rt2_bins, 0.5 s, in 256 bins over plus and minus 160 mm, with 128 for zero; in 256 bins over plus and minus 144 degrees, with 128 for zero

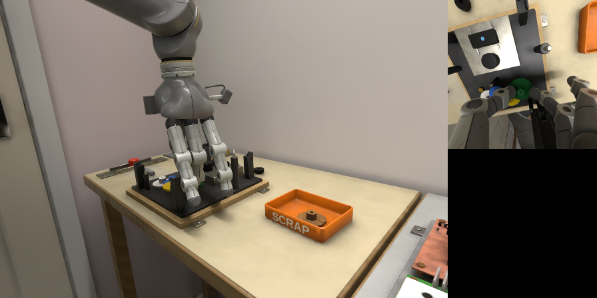R 486 -49 862, 0 0 -100, -48 -88 0, 26, tips 0 -26 176, 30 96 176, 0 24 178, -30 104 173. Camera 138 -383 1028, 79 56 -25, 57 -82 -7

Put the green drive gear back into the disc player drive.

0 128 128 128 128 128 128 195 128 117 130 128 149 114 128 143 132 128 140 119
